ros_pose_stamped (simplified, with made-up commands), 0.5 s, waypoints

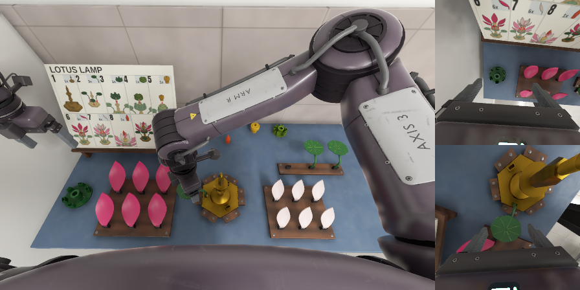R 344 94 98, 1 2 -100, -89 -46 -2, 88. L 416 475 231, 0 0 -100, 0 -100 0, 110. Base. Head 0 54. Camera 128 5 627, 58 0 -81, 0 -100 0
right_pose: {position: {x: 0.3442, y: 0.0937, z: 0.0984}, orientation: {x: -0.855, y: 0.518, z: 0.000, w: 0.013}}
right_gripper: {position: 0.0880}
left_pose: {position: {x: 0.4159, y: 0.4745, z: 0.2308}, orientation: {x: 1.000, y: 0.000, z: -0.001, w: 0.001}}
left_gripper: {position: 0.1100}
base: {forward: 0.0000, left: 0.0000, turn_left: 0.000}
head: {pan: 0.000, tilt: 0.946}

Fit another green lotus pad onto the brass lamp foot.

right_pose: {position: {x: 0.3461, y: -0.0276, z: 0.1364}, orientation: {x: -0.671, y: 0.742, z: 0.000, w: 0.010}}
left_pose: {position: {x: 0.4158, y: 0.4735, z: 0.2313}, orientation: {x: 1.000, y: 0.000, z: 0.000, w: 0.000}}
base: {forward: 0.0000, left: 0.0001, turn_left: 0.000}
head: {pan: 0.002, tilt: 0.946}
